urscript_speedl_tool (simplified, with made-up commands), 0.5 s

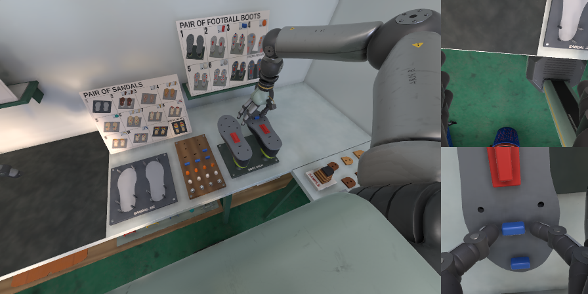R 169 514 564, -3 100 0, -94 -3 -35, 30, tips 0 -25 145, 23 82 143, 0 23 147, -23 82 143. L -539 328 145, 0 100 0, 93 0 36, 126, tips 0 76 145, 23 -74 147, 0 -74 147, -23 -74 147. Base. Head -21 53. Camera 661, 0 80 60, 100 0 0

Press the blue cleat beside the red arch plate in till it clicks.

right: speedl(in_tool([0.001, 0.034, -0.030, 0.00, 0.00, 0.00]), a=5)
right: rq_move(192)
right: set_thumb([0.000, 0.000, 0.000])
right: set_index([0.000, 0.026, -0.018])
right: set_middle([0.000, 0.000, 0.000])
right: set_ring([0.000, 0.026, -0.018])
left: speedl(in_tool([0.000, 0.000, 0.000, 0.00, 0.00, 0.00]), a=5)
left: rq_move(0)
left: set_thumb([0.000, 0.000, 0.000])
left: set_index([0.000, 0.000, 0.000])
left: set_middle([0.000, 0.000, 0.000])
left: set_ring([0.000, 0.000, 0.000])
set_base([0.000, 0.000, 0.000])
set_head([0.00, 0.00])
